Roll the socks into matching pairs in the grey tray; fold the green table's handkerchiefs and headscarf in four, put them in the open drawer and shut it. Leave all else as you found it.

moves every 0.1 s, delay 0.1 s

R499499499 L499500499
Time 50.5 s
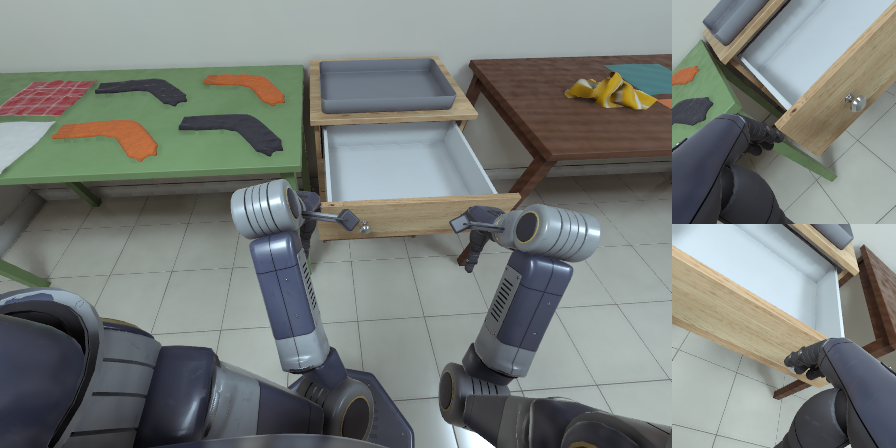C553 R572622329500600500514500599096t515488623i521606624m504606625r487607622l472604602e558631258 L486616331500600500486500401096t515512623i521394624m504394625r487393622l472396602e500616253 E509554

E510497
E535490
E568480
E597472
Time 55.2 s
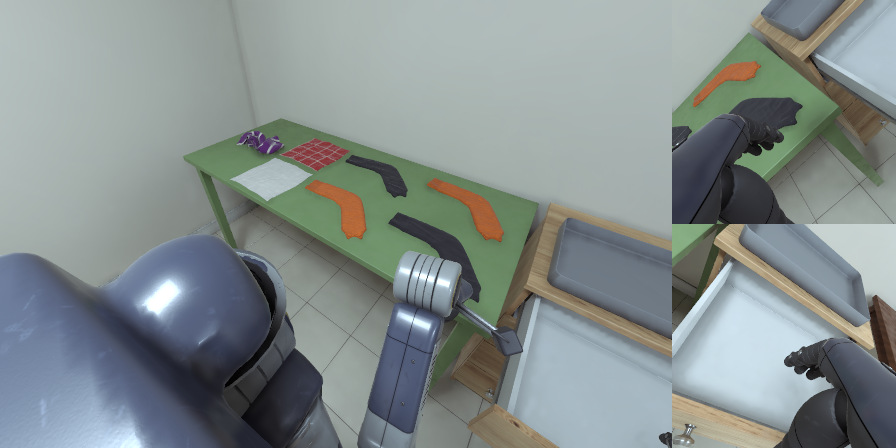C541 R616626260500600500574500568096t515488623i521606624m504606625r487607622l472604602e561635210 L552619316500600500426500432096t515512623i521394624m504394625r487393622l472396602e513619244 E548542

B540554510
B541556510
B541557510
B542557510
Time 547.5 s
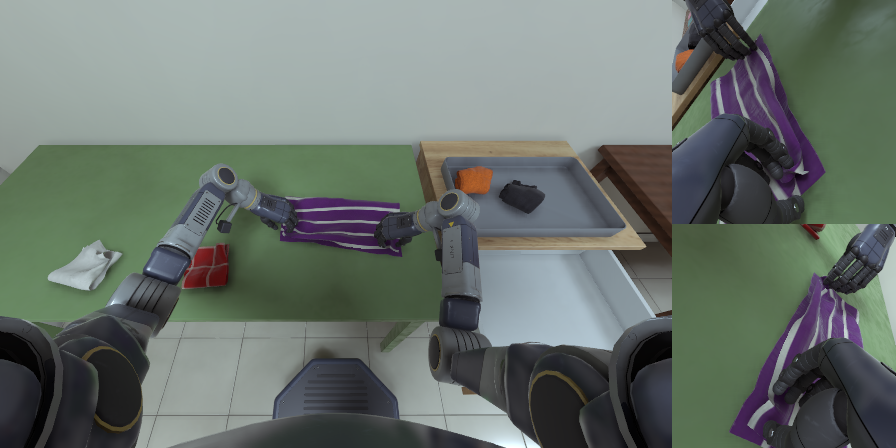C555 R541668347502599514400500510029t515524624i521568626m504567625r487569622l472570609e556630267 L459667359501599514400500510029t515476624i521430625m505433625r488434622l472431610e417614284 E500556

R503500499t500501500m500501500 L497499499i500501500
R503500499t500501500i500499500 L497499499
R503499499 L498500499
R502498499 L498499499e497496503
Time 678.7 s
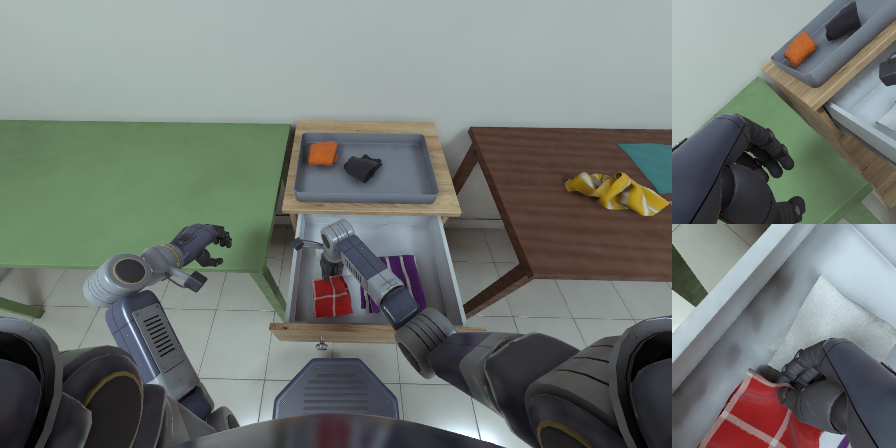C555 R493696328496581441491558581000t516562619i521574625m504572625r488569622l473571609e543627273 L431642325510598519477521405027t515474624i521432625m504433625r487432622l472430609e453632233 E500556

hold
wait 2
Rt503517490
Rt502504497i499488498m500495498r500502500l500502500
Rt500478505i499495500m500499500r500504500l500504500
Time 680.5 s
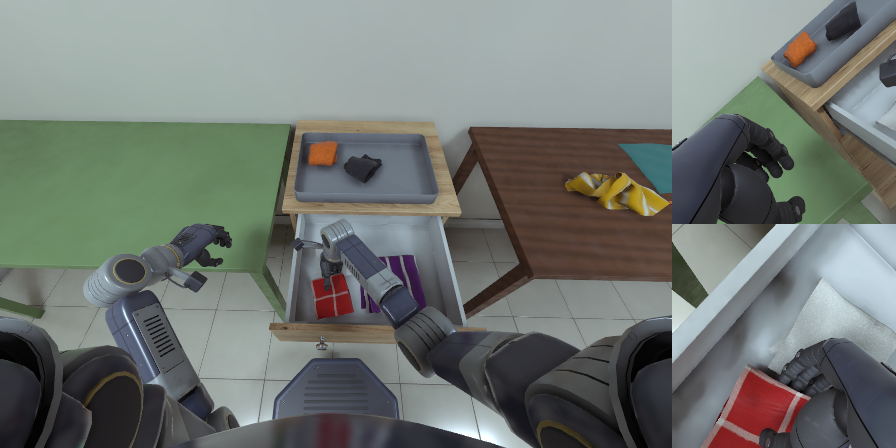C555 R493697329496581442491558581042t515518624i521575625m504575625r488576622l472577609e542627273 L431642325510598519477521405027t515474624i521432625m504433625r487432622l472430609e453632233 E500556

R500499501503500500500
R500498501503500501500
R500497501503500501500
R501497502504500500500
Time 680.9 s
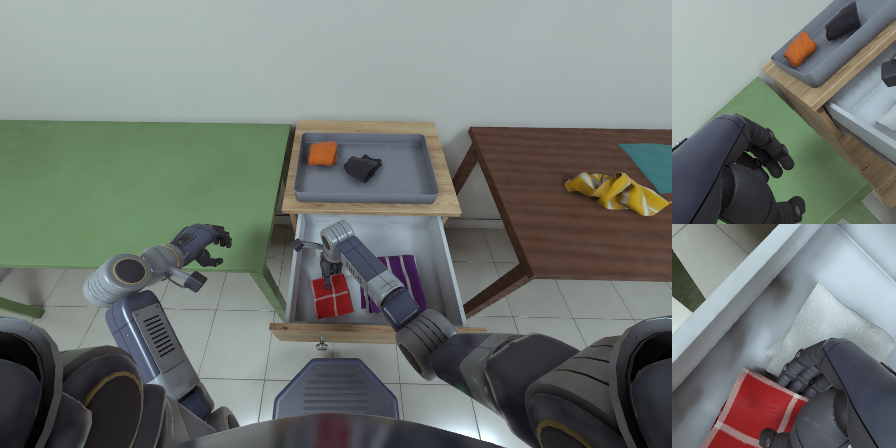C555 R493696329496583445490555583042t515518624i521575625m504575625r488576622l472577609e543628272 L431642325510598519477521405027t515474624i521432625m504433625r487432622l472430609e453632233 E500556

R501495503506500500500
R501492503507500501500
R501487502507500501500
R501483501508500501500
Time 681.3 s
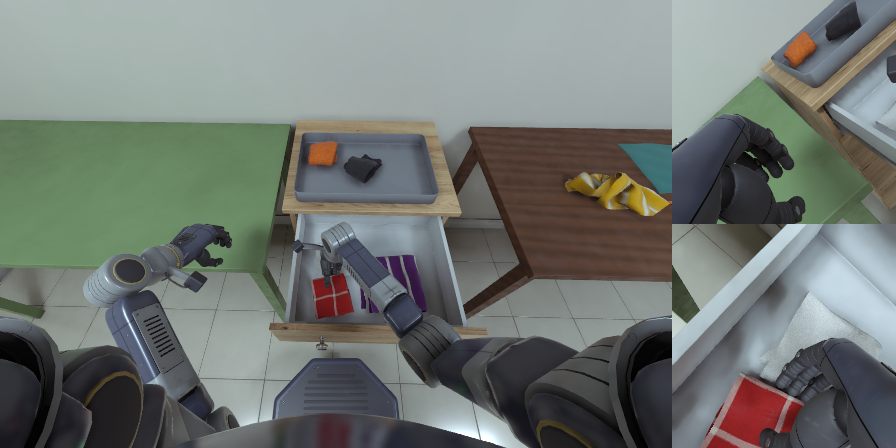C555 R493694331495588452490547588042t515518624i521575625m504575625r488576622l472577609e545629269 L431643325510598519477521405027t515474624i521432625m504433625r487432622l472430609e453632233 E500556

R501477499511500501500
R501473497513500501500
R500470496513500502500
R500469495513500502500
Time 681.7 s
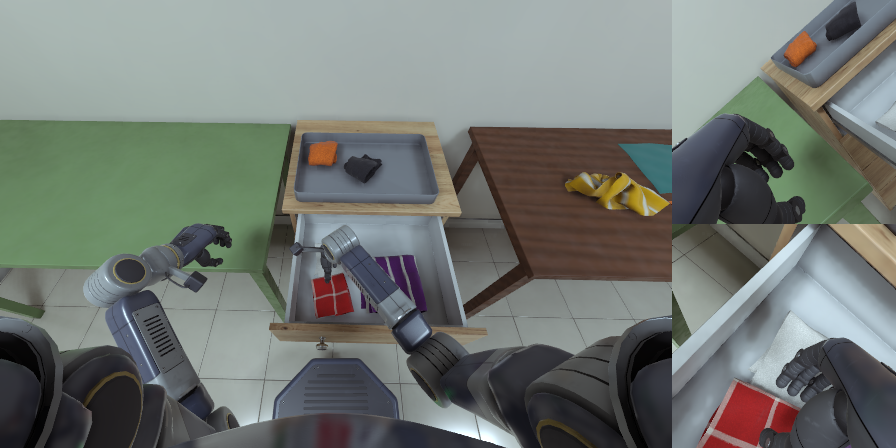C555 R493685332494594467489532594042t515518624i521575625m504575625r488576622l472577609e548631262 L431643325510598519477521405027t515474624i521432625m504433625r487432622l472430609e453632233 E500556

R501472494512500501500
R500476494510500501500
R500486496506500501500
R500495498
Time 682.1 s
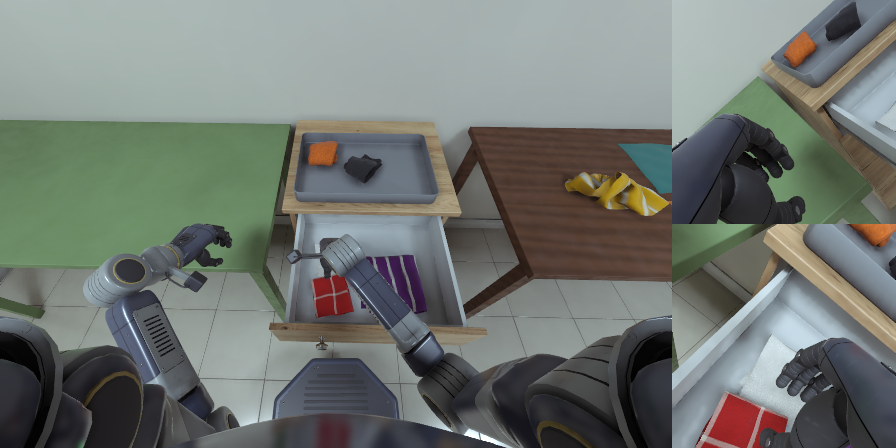C555 R493673330491598485489514598042t515518624i521575625m504575625r488576622l472577609e552633254 L431642325510598519477521405027t515474624i521432625m504433625r487432622l472430609e453632233 E500556

hold
hold
R507493496502499499500t500505500i500497500m500496500r500496500l500496500
R514484493505499499500t500506500i500496500r500495500
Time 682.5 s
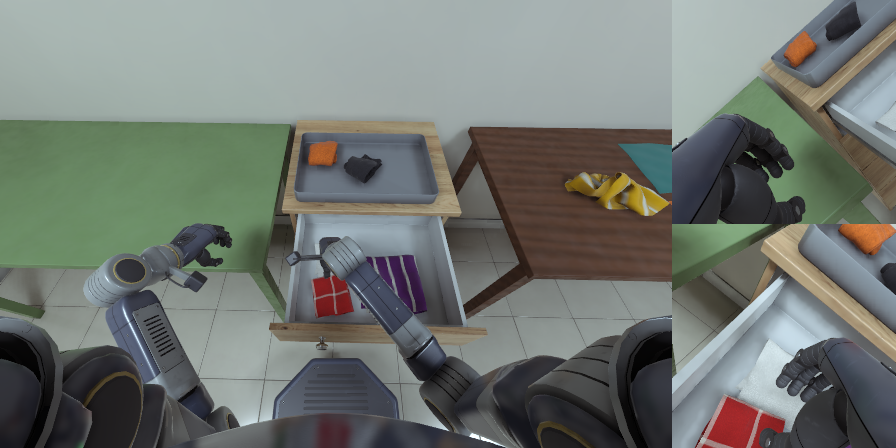C555 R493671330491599486489512599042t515518624i521575625m504575625r488576622l472577609e552633253 L431643325510598519477521405027t515474624i521432625m504433625r487432622l472430609e453632233 E500556

R518480491506499500500i500496500m500495500r500495500l500496500
R521479490506499500500t500504500i500496500m500495500r500495500l500495500
R524479489507500499500t500504500i500496500r500495500l500495500
R526481488508500499500t500504500i500496500m500495500r500495500l500495500
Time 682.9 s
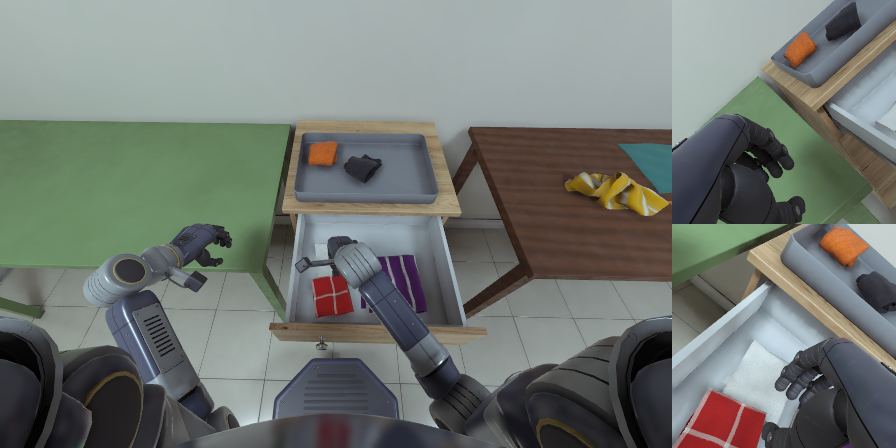C555 R500663327491599495487504599031t515524624i521571625m504570625r488570622l472572609e556633245 L431642325510598519477521405027t515474624i521432625m504433625r487432622l472430609e453632234 E500556

R528486487508499500500t500504500i500496500m500495500r500495500l500495500
R530491486507498500500t500504500i500496500r500495500l500495500
R532493486507498500500t499504500i500496500m500495500r500495500l500495500
R534494486507498500500t499504500i500496500m500495500r500495500l500494500
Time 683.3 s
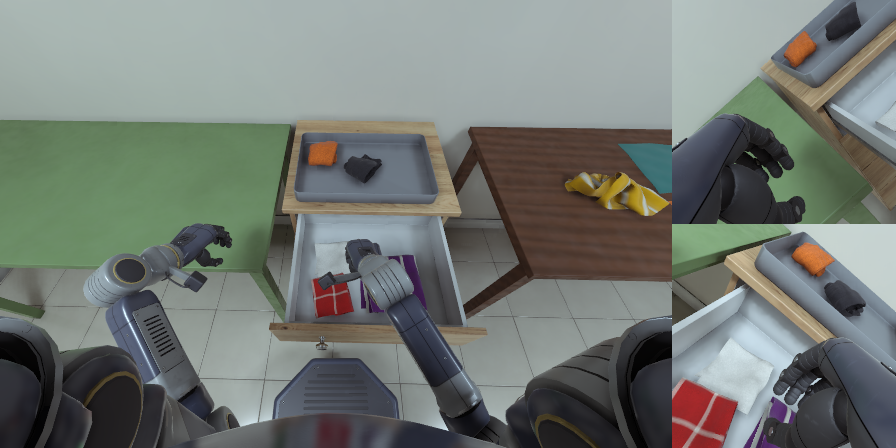C555 R513657322492599506486492599021t516529624i521566625m504564625r488563622l472566609e561631230 L431642325510598519477521405027t515474624i521432625m504433625r487432622l472430609e453632234 E500556

R534495485507498500500t500504500i500496500m500495500r500495500l500494500
R534496484507498500500t500505500i500496500m500495500r500495500l500494500
R534497485507498500500t500505500i500496500m500495500r500494500l500494500
R533497486506498500500t500505500i500496500m500495500r500494500l501494500
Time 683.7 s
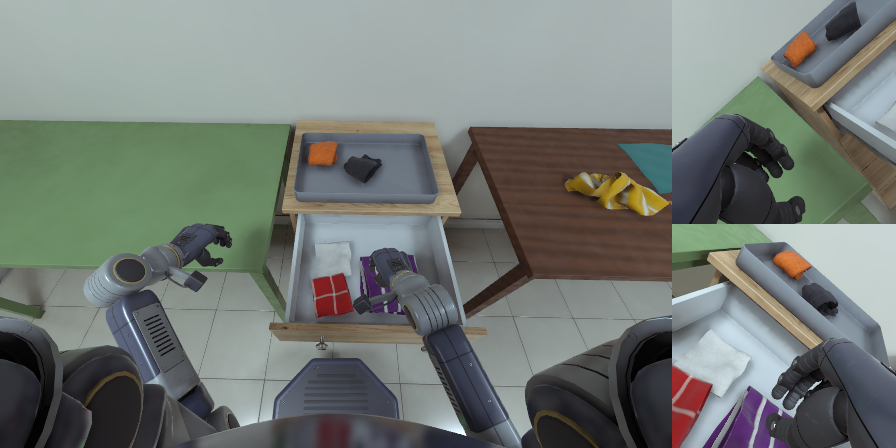C555 R528655317491598517483482597011t515534624i521561625m504558625r488557622l472558609e566623211 L430642326510598519477521405027t515474624i521432625m504433625r487432622l472430609e453632234 E500556

R532498486506498500500t500505500i500496500m500495500e521475474
R530499487506499500500t500505500i500495500m500496500e525474478
R527500489505499500500t500505500i500495500e524475483
R522500490504499500500i500495500
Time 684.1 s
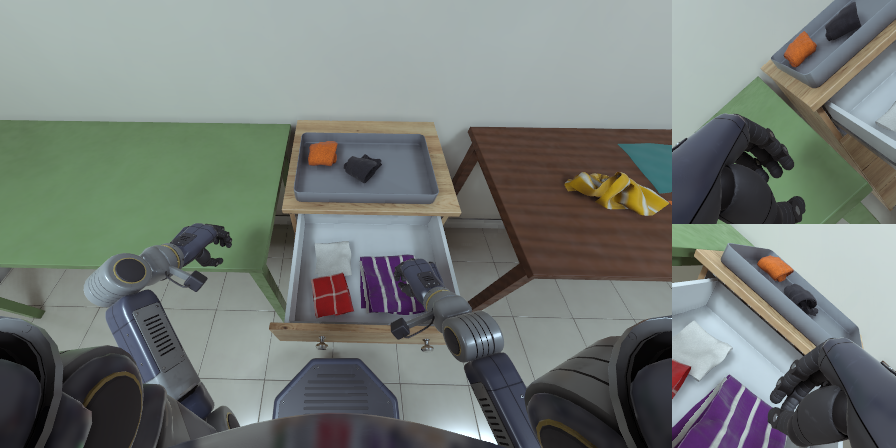C555 R542653311490596526480472594000t515540625i521556625m504552625r488551622l473553609e575612199 L430642326510598519477521405027t515474624i521432625m504433625r487432622l472430609e453632234 E500556

R513500494t500505498i500498499m500499499
Rt501515494i499493497m500496498
Rt502519493i499491496m500495498
Rt501508497i500496498m500497499
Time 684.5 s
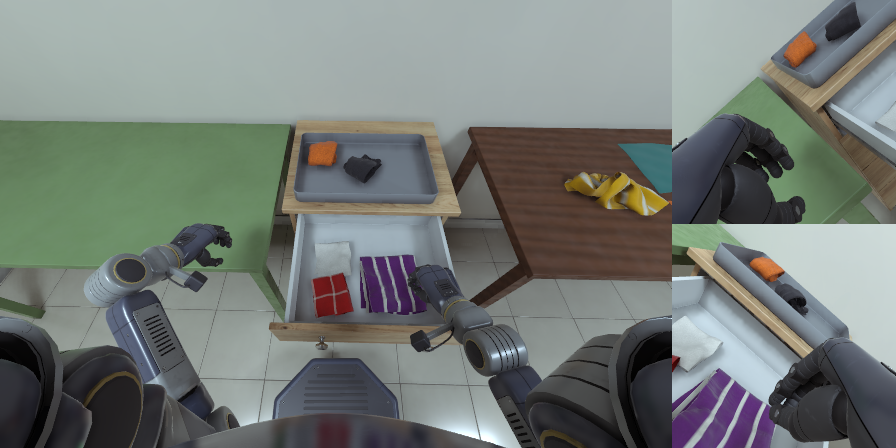C555 R548653309490595530480469593000t515544624i521553625m504551625r488551622l473552609e581606196 L430642326510598519477521405027t515474624i521432625m504433625r487432622l472430609e453632234 E500556

Rt501502500i500498500m500499500
Rt501502499i500498499
B497502500
B488508498
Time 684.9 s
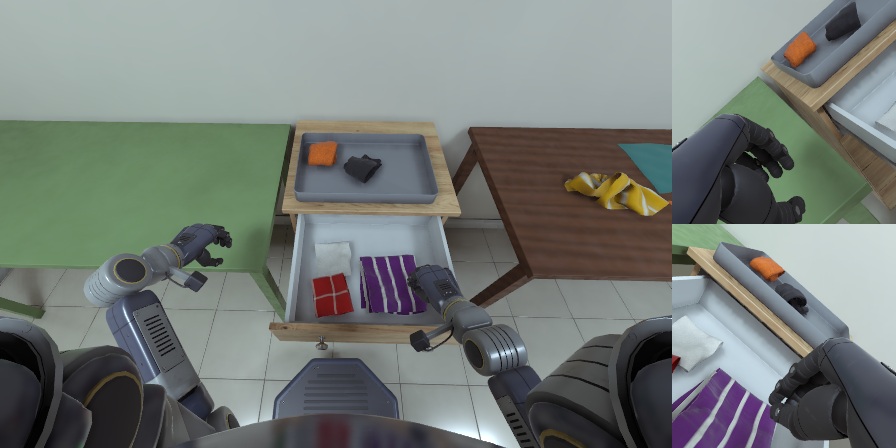C555 R548654309490595529480469593000t515544624i521554626m504550625r488551622l473552609e581606196 L430643326510598519477521405027t515474624i521432625m504433625r487432622l472430609e453632234 E500556

B476516496
B465523495
B457528494
B453531494
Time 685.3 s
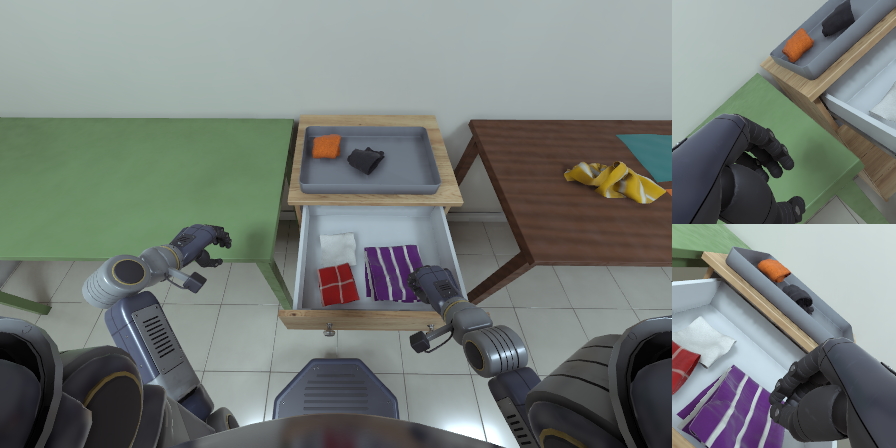C555 R548654308490595529480469593000t515544624i521554625m504550625r488551622l473552609e582606197 L430642324510598519477521405027t515474624i521432625m504433625r487432622l472430609e453632234 E500556

L499500500 B454530494
B460527494
B468521495
B479514497
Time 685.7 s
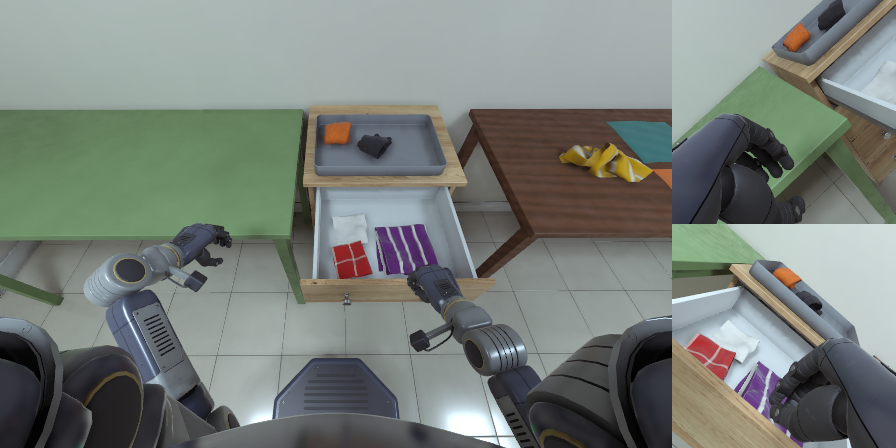C555 R549653310490595530480469593000t515544624i521554625m504550625r488551622l473552609e583606199 L431642326510597520477522405027t515474624i521432625m504433625r487432622l472430609e455632237 E500556

B491506499
hold
hold
R501502501 L501502501 B500500500
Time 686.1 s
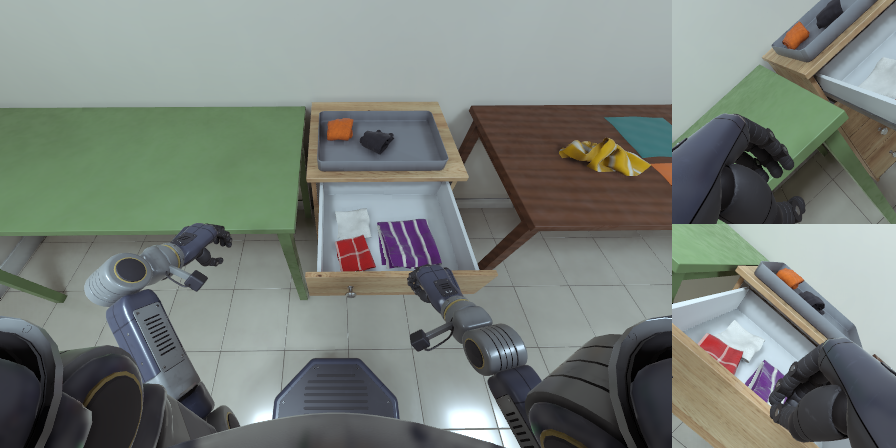C555 R549654310490595529480469593000t515544624i521554625m504550625r488551622l473552609e581606196 L431643326510598519477521405027t515474624i521432625m504433625r487432622l472430609e453632234 E500556

R499505498e499506499 L499506498e500506500
R499512497e500514500 L498512497e500514501
R499518498e500519500 L499518498e500519500
R500524500e500520500 L500524500e500520497
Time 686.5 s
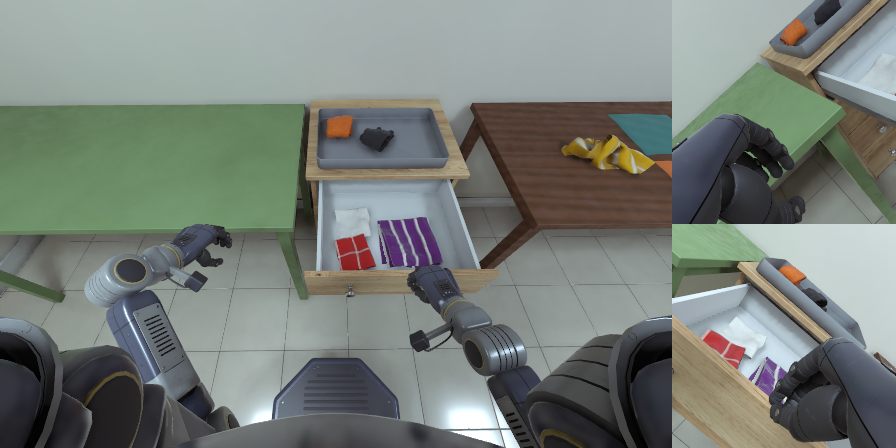C555 R549654309490595529480469593000t515544624i521554625m504550625r488551622l473552609e581605196 L430643326510598519477521405027t515474624i521432625m504433625r487432622l472430609e453631234 E500556

R501524501e500521500 L501524500e500520497
R500522500e500520500 L500522499e500520499
R500520499e500520500 L500520499e500520500
R500518499e500520500 L500519499e500520501
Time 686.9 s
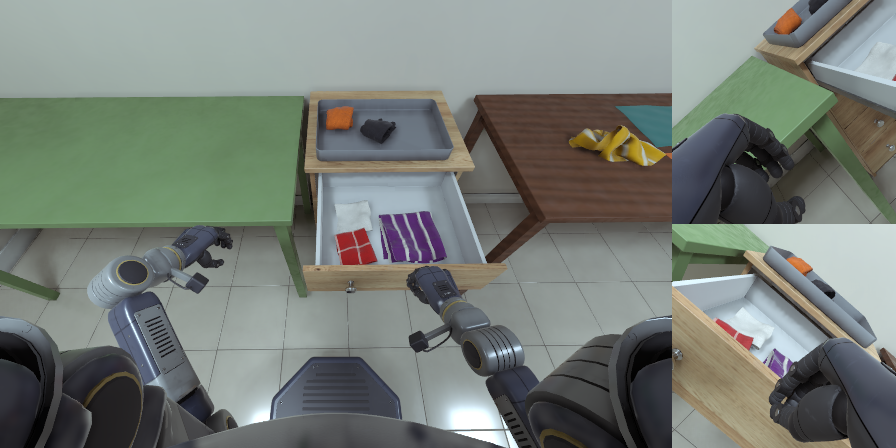C555 R548656309490595529480469593000t515544624i521554625m504550625r488551622l473552609e581605196 L430644325510598519477521405027t515474624i521432625m504433625r487432622l472430609e453631233 E500556

R500519499e500520500 L500519499e500520500
R500520499e500520500 L500519500e500520500
R500520499e500520500 L500519500e500520501
R500519500e500520500 L499519499e500520500
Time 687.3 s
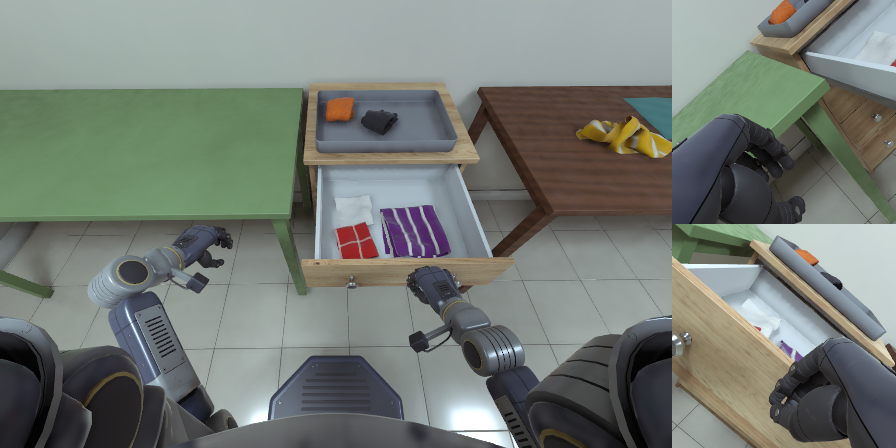C555 R548655309490595529480469593000t515544624i521554625m504550625r488551622l473552609e581605196 L430644326510598519477521405027t515474624i521432625m504433625r487432622l472430609e453631233 E500556

R500516500e500520500 L500516499e500520501
R499510499e500517499 L500510499e500518504
hold
L500500500
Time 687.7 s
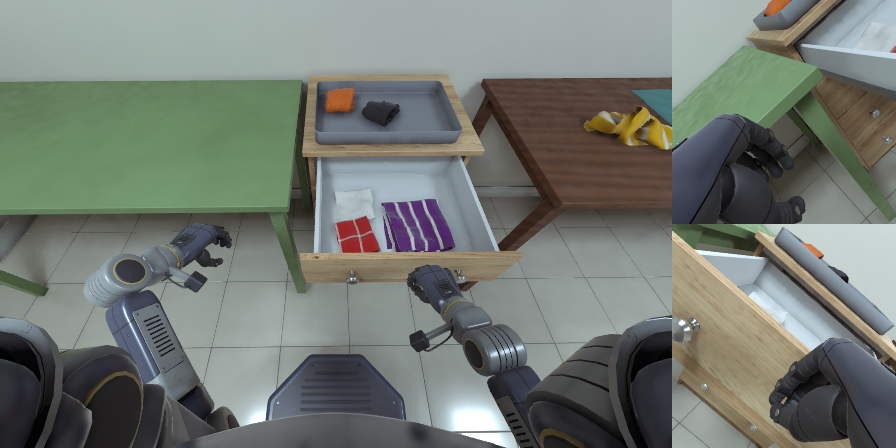C555 R548653309490595529480469593000t515544624i521554625m504550625r488551622l473552609e581606196 L430642325510598519477521405027t515474624i521432625m504433625r487432622l472430609e453632234 E500556

hold
hold
hold
hold
Re489503498
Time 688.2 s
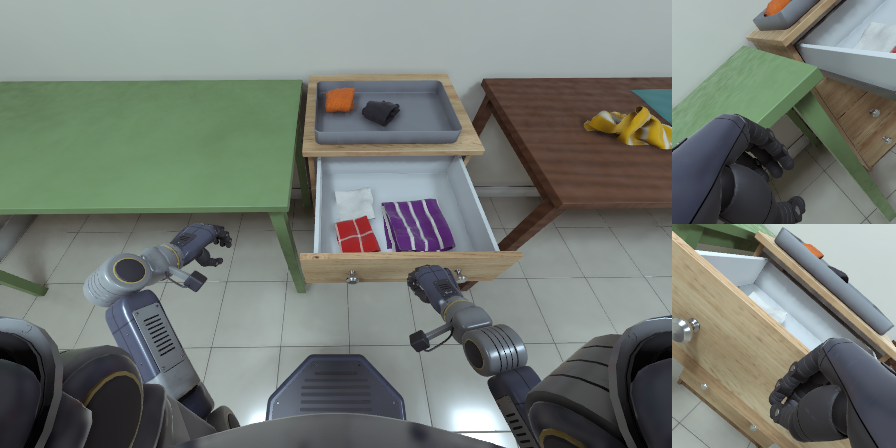C555 R548653309490595529480469593000t515544624i521554625m504550625r488551622l473552609e581606196 L430642326510598519477521405027t515474624i521432625m504433625r487432622l472430609e453632234 E500556

Re479506496
Re477506496
R500500500e477505497
Re476505498
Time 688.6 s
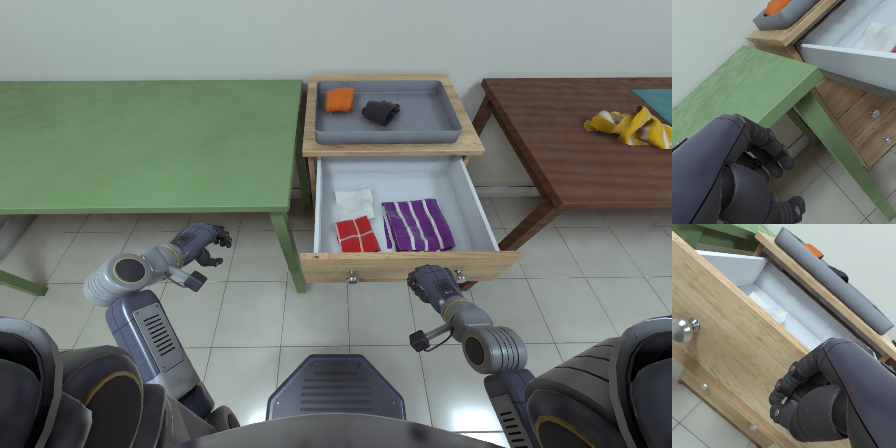C555 R548653309490595529480469593000t515544624i521554625m504550625r488551622l473552609e574608194 L430642326510598519477521405027t515474624i521432625m504433625r487432622l472430609e453632234 E500556

Re475505498
Re474505499
Re473505500
Re472504502
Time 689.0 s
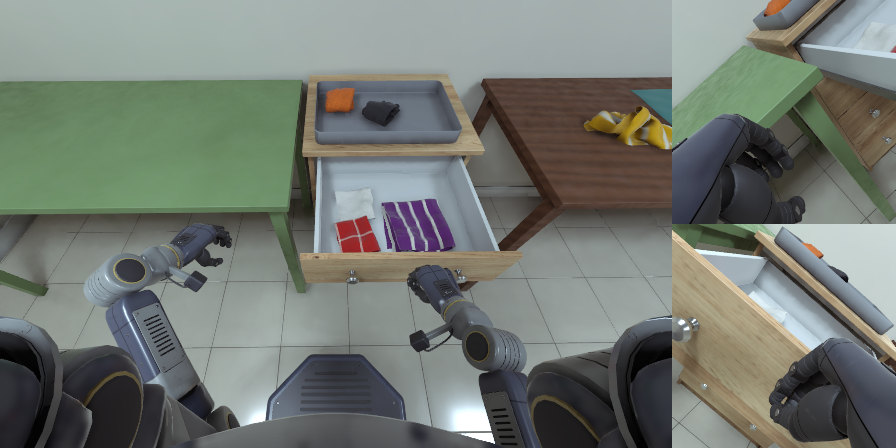C555 R548654309490595529480469593000t515544624i521554625m504550625r488551622l473552609e562610193 L430643326510598519477521405027t515474624i521432625m504433625r487432622l472430609e453632234 E500556

Re471504503
Re473503504
R499500501501500500500
R499501504503501500500
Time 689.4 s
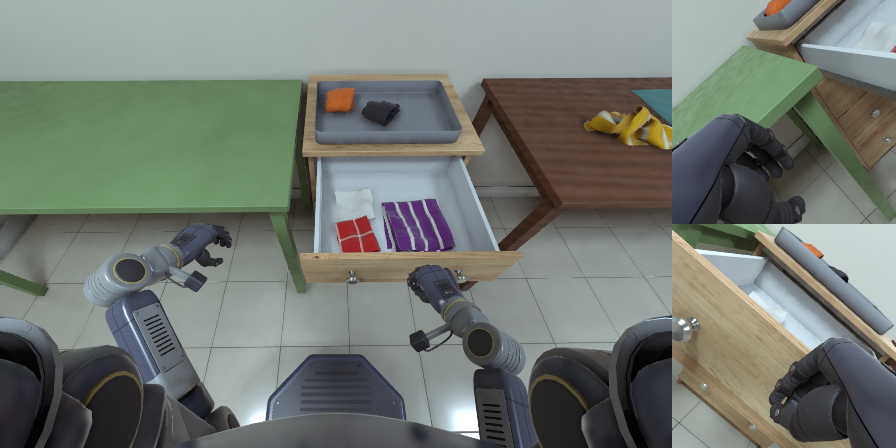C555 R548654309490595530480469593000t515544624i521554625m504550625r488551622l473552609e550612194 L430643326510598519477521405027t515474624i521432625m504433625r487432622l472430609e453632234 E500556

R499501506504501500500
R498501506504501500500
R498502506504501500500
R498502507504502500500
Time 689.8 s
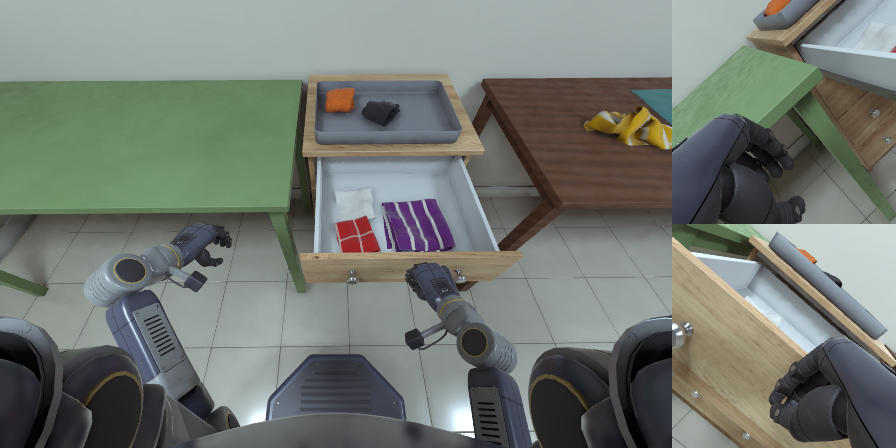C555 R547654312491593535481464591000t515544624i521554625m504550625r488551622l473552609e549612195 L430643326510598519477521405027t515474624i521432625m504433625r487432622l472430609e453632234 E500556

R498501507505502500500
R498501506504501500500
R498502505503501500500
R499501506503501500500
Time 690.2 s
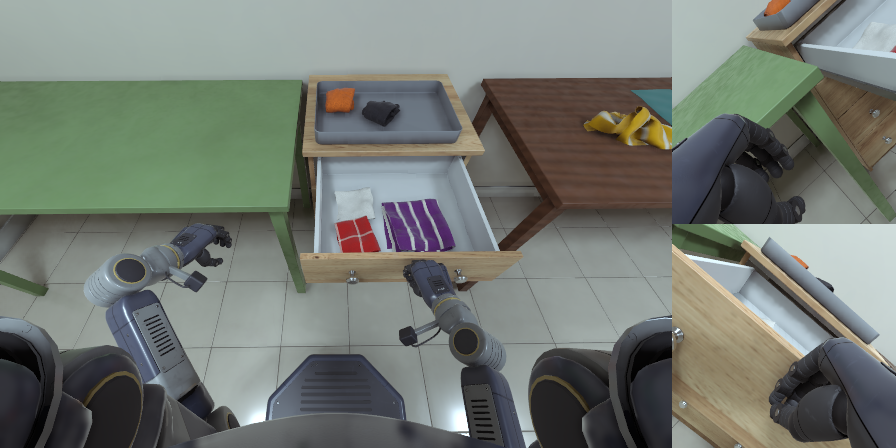C555 R547655316492591541483458589000t515544624i521554625m504550625r488551622l473552609e550613195 L430643326510598519477521405027t515474624i521432625m504433625r487432622l472430609e453632234 E500556

R500501506503501500500
R500500507503500500500
R500501510502500500500
R500501513502501500500t500504499
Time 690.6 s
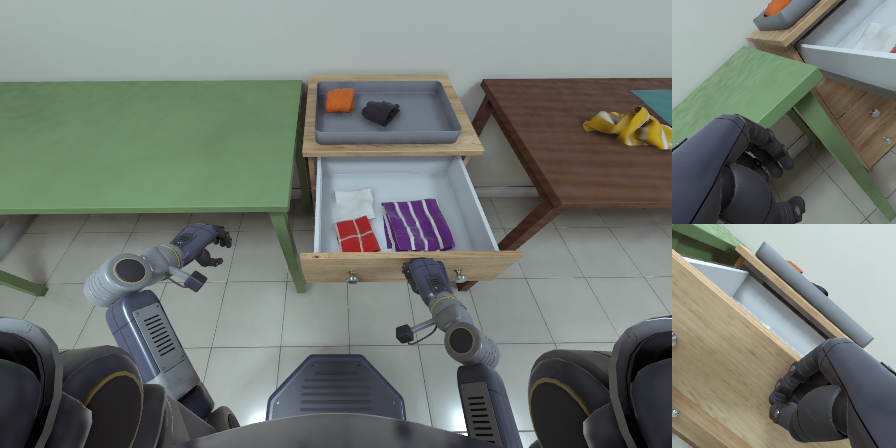C555 R546655319492589545484454587000t515543624i521554625m504546624r488551622l473552609e552614197 L430642326510598520477521405027t515474624i521432625m504433625r487432622l472430609e453632235 E500556

R500501515
R501501516501500501500
R501501517502500501500
R501501516502500500500
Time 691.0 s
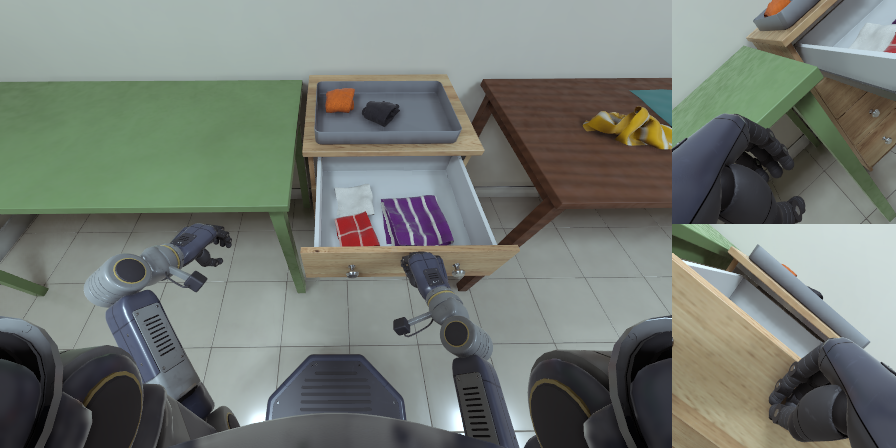C555 R546655324492587549485450585000t515542624i521554625m504546624r488551622l473552609e553616200 L430643326510598520477521405027t515474624i521432625m504433625r487432622l472430609e453632234 E500556

R501501517502501500500
R501501517502501501500
R501501518502500501500
R502501519502500500500
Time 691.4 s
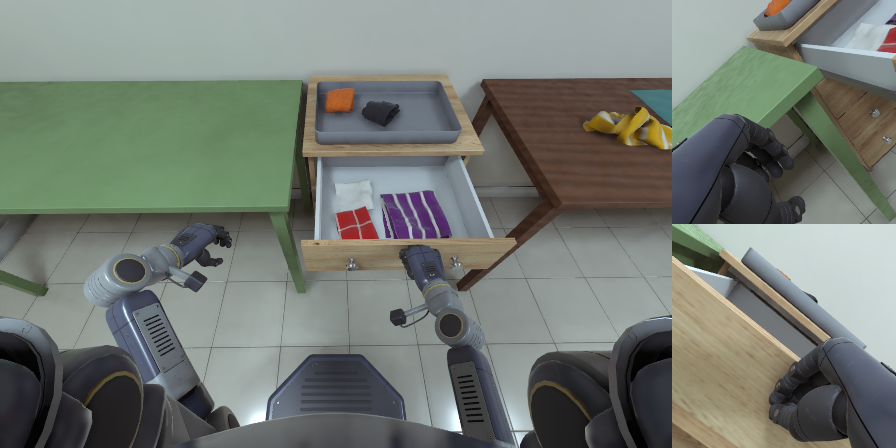C555 R546656329492584553487446583000t515543624i521554625m504546624r488550622l473552609e554619204 L430643326510598520477521405027t515474624i521432625m504433625r487432622l472430609e453632235 E500556

R502501519502501500500
R502500519502501501500e494511516
R502500520e495511517
R502500521502500501500t500504498e498510518
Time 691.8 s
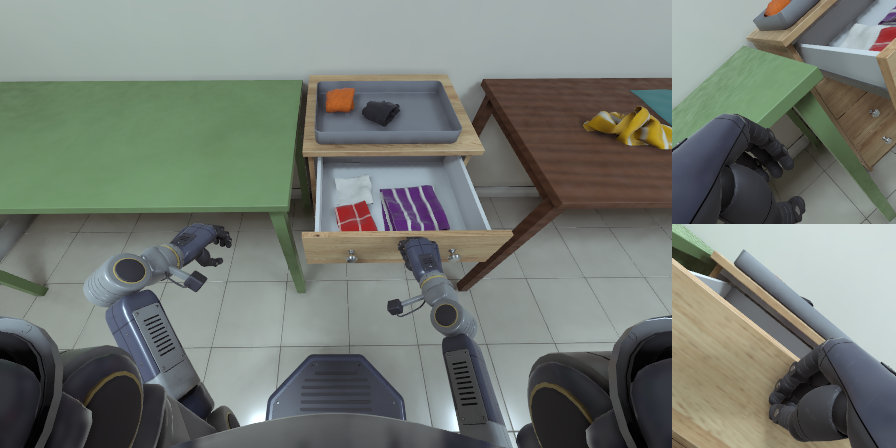C555 R546655336492582557488442581000t515543624i521554625m504546624r488549621l473552609e555622209 L430642326510598520477521405027t515474624i521432625m504433625r487432622l472430609e453632235 E500556

R502500521502501501500e500509517
R502500520502501500500m499504501e500509517
R503500521502500500500e500508518
R503499521503500501500
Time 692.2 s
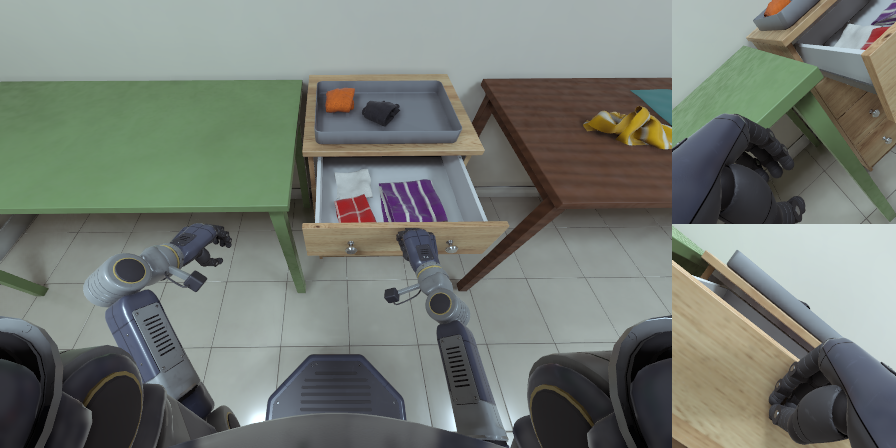C555 R546656343492579561489439578000t516542624i521553625m504546624r488548621l473552609e555626215 L430642326510598519477521405027t515474624i521432625m504433625r487432622l472430609e453632235 E500556

R503499522503501501500
R503499522503501501500
R503499522503501501500
R503499522503501500500t501504499
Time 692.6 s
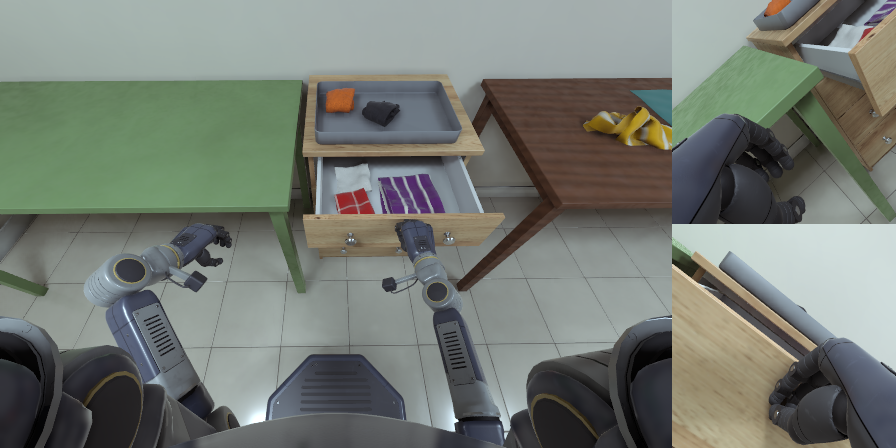C555 R545656351492576564490435576000t516542624i521553625m504544623r488547620l473552609e557628221 L430643326510598519477521405027t515474624i521432625m504433625r487432622l472430609e453632234 E500556

R503499522503501500500
R503499522503501501500
R504499523503501501500
R504499523503501500500
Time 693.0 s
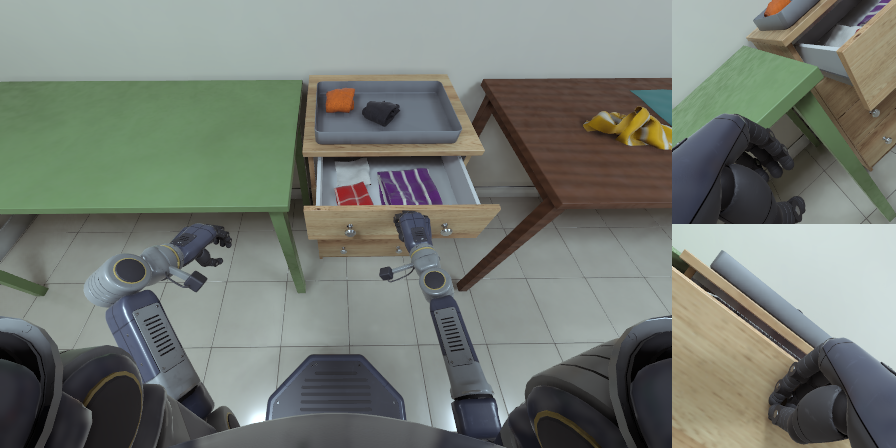C555 R545656359492573567491432573000t516542624i521552625m504544623r488547620l473552609e559631228 L430643326510598519477521405027t515474624i521432625m504433625r487432622l472430609e453632234 E500556

R504499522
R504499522502501501500
R504499522503501501500
R504499522503501500500t500504498
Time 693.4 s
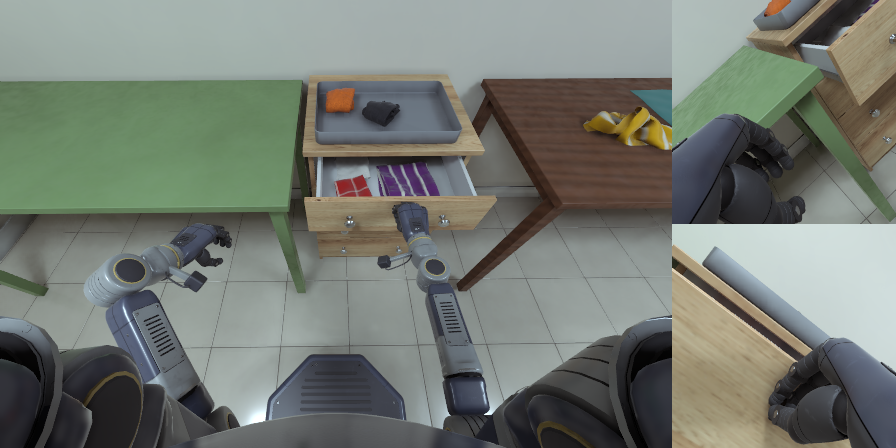C555 R545656367492572569492430571000t516542624i521552625m504544622r488548620l473552609e557632235 L430643326510598519477521405027t515474624i521432625m504433625r487432622l472430609e453632234 E500556

R504499521503502500500
R504499521
R503499521502501500500
R503499520502501500500
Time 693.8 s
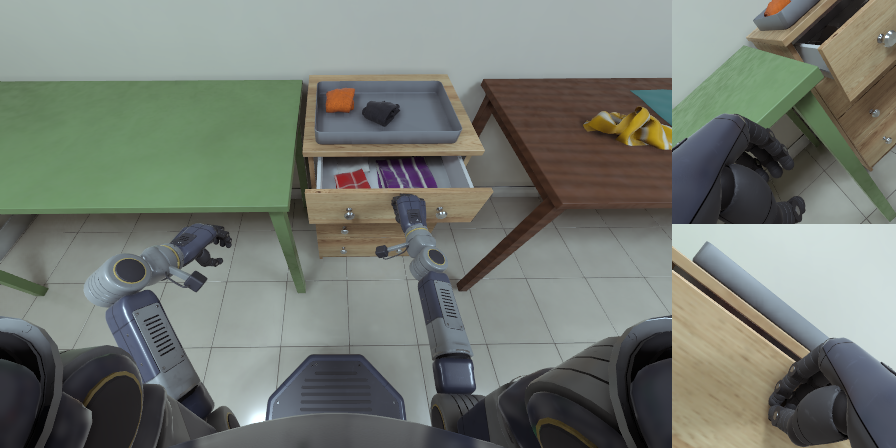C555 R545656375493569572493428569000t516541624i521551624m504544622r488548621l473552609e554633243 L430643326510598519477521405027t515474624i521432625m504433625r487432622l472430609e453632234 E500556

R503499520502501501500
R503499520502501501500
R502499520502501500500t500504499i500501501
R502499519502501500500
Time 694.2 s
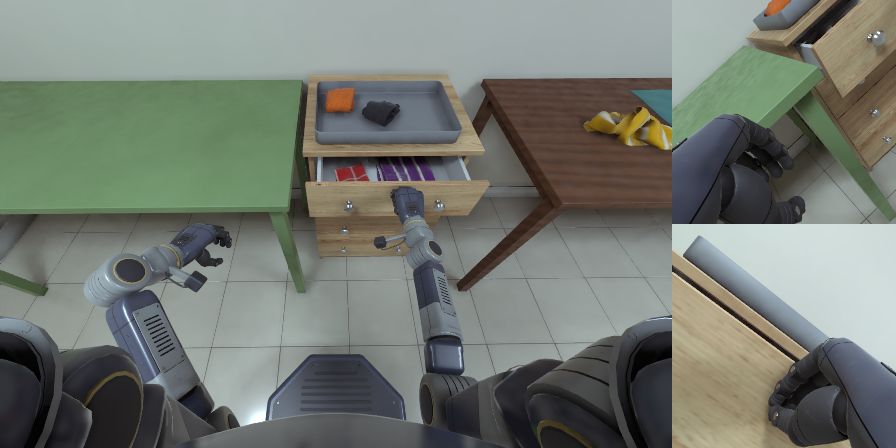C555 R545656382494568573494426567000t516541624i521551624m504544622r488548621l473552609e550633250 L430643326510598519477521405027t515474624i521432625m504433625r487432622l472430609e453632234 E500556

R503499519e487497520
R503499518
R503499518
R503499518501500501500t500504498i500503500
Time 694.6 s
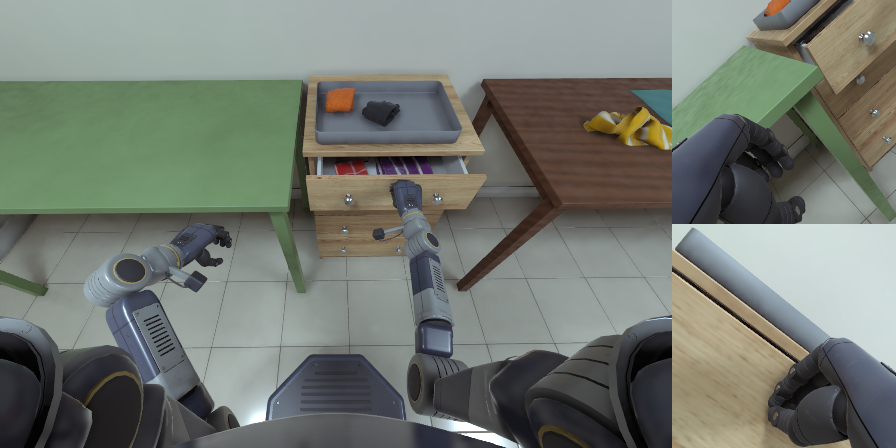C555 R545656388494567574494425566000t516540624i521550624m504544622r488549621l473552609e546632257 L430643326510598519477521405027t515474624i521432625m504433625r487432622l472430609e453632234 E500556

R503499517
R503499516502501500500i500503501
R503499516
R502499516
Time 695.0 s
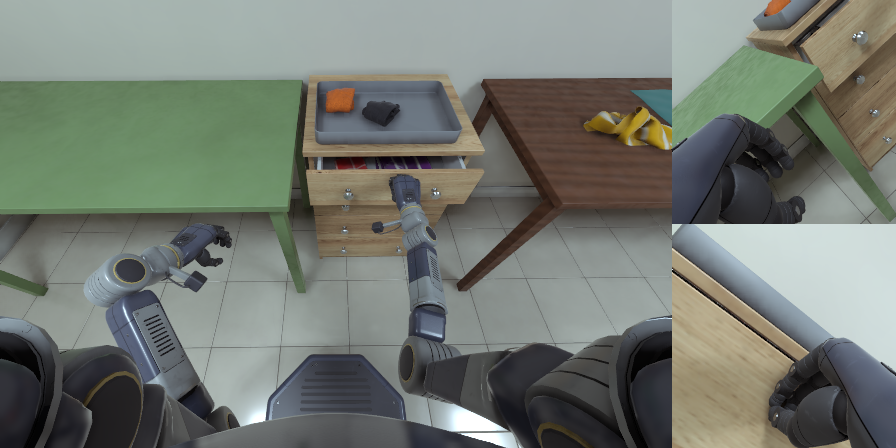C555 R545656394494565576495424565000t516540623i521551624m504544622r488549621l473552609e543631263 L430643326510598519477521405027t515474624i521432625m504433625r487432622l472430609e453632234 E500556

R502499515
R502499514501500500500
R502499513t500503499
R502499512
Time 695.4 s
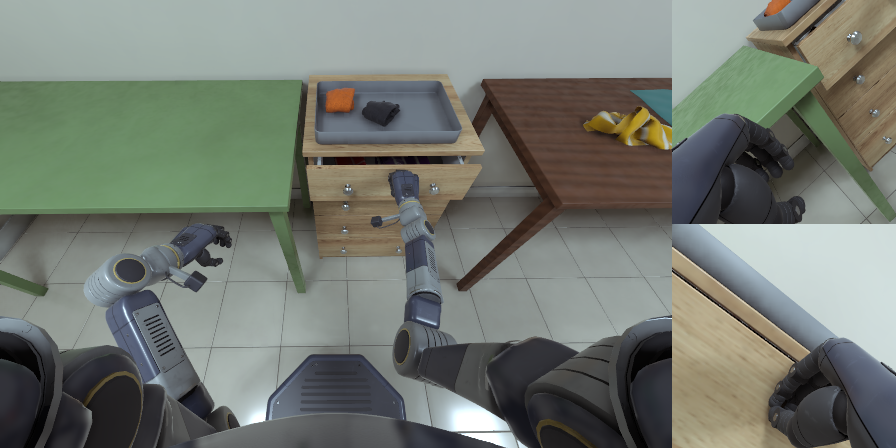C555 R545656399494564576494424564000t516540623i521550624m504544622r488549621l473552609e540629269 L430643326510598519477521405027t515474624i521432625m504433625r487432622l472430609e453632234 E500556

R503499509
hold
Ri501504501
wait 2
R502500505
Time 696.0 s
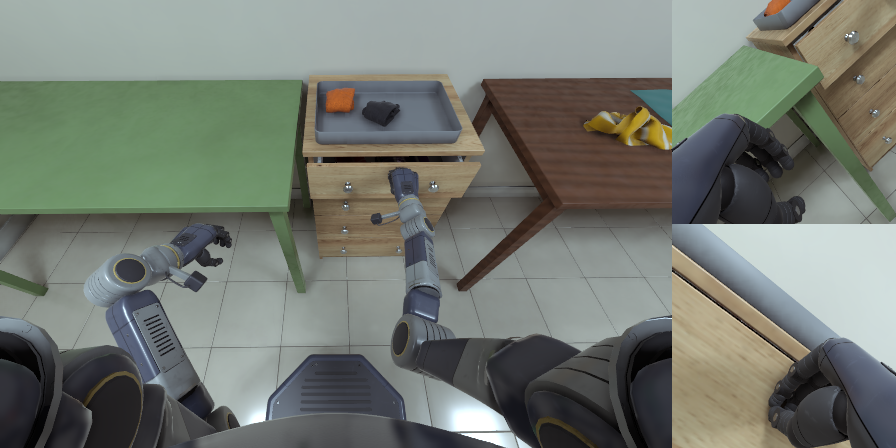C555 R545656401494564576494424564000t516540623i521551624m504544623r488549621l473552609e540628272 L430643326510598519477521405027t515474624i521432625m504433625r487432622l472430609e453632234 E500556

R502501506501500501500
R502503508
R502504509
R502506510
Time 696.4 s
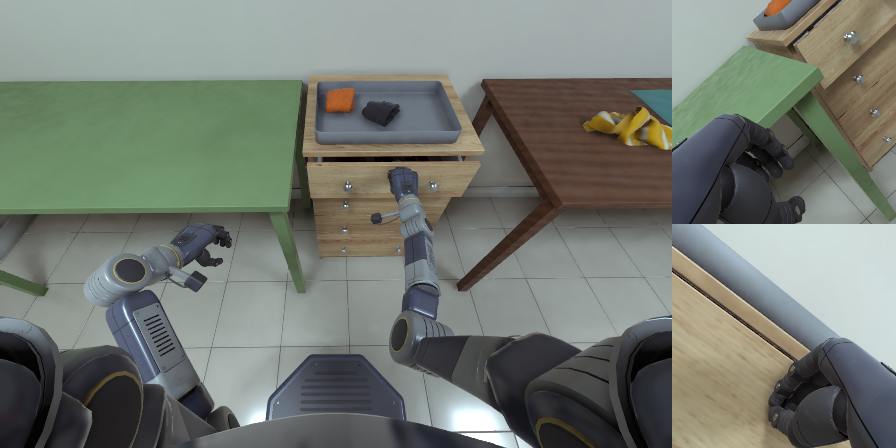C555 R545656402494563577495423563000t516540623i521551624m504545623r488550621l473552609e539627274 L430643326510598520477521405027t515474624i521432625m504433625r487432622l472430609e453632234 E500556

R502507510500500500500
R501506511m500505502
R501506511
R501506511500500501500
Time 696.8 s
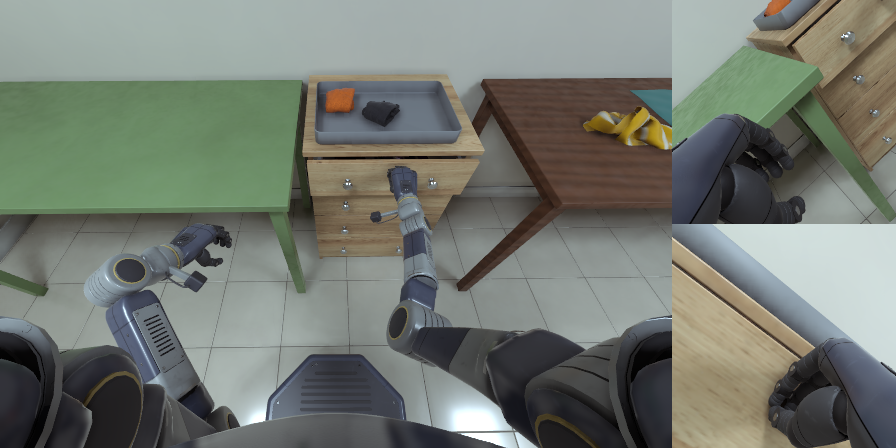C555 R545658405494563578495422563000t516541623i522551624m504545623r488550622l473552609e538625278 L430643326510598519477521405027t515474624i521432625m504433625r487432622l472430609e453632234 E500556

R501506511501500500500
R501505511
R501504511
R501503511500500501500m500504502
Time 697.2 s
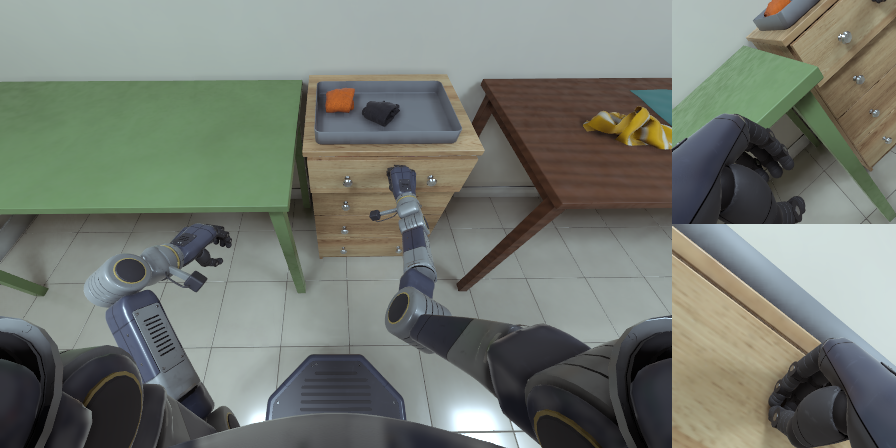C555 R546660408494562578495421562000t516541623i522551624m504545623r488551622l473552609e538622283 L430643326510598519477521405027t515474624i521432625m504433625r487432622l472430609e453632234 E500556

R501504510
R500503509500500500500
R500502508
hold
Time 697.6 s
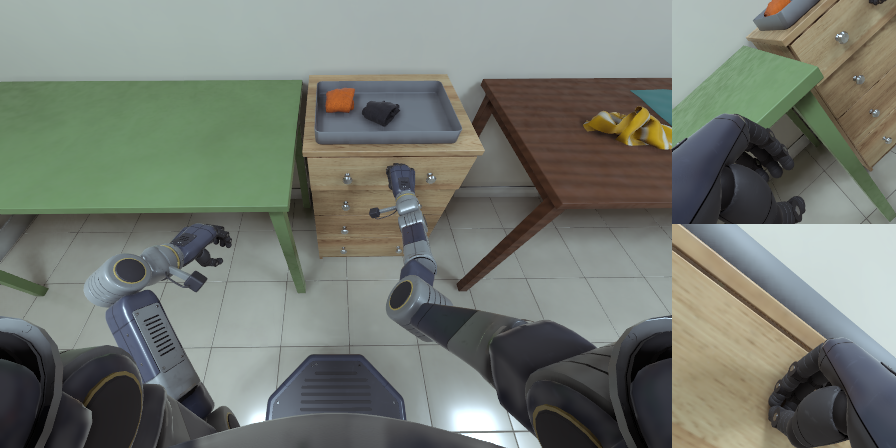C555 R546661411494561579495421561000t516541623i522551624m505545623r488551622l473552609e539620287 L430643326510598519477521405027t515474624i521432625m504433625r487432622l472430609e453632234 E500556

R500501504
hold
hold
R500502504
R500502506
